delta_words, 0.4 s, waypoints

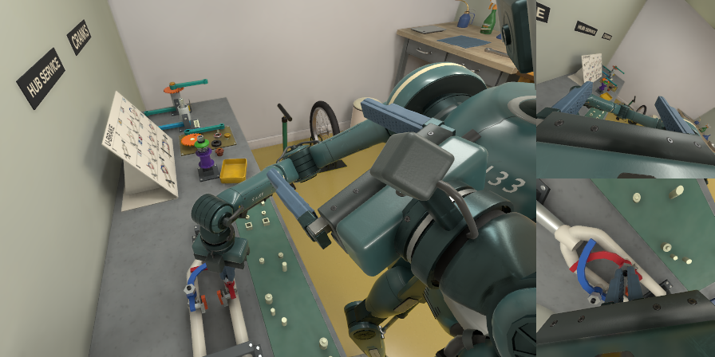R -128 598 379, -1 100 1, 97 1 -26, 9. L 50 161 243, -43 7 90, 82 -38 42, 110. Base. Camera 1518, -3 63 77, 100 5 0

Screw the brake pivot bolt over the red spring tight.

R right 0 tipaway 0 open 15 L right 0 B500500500
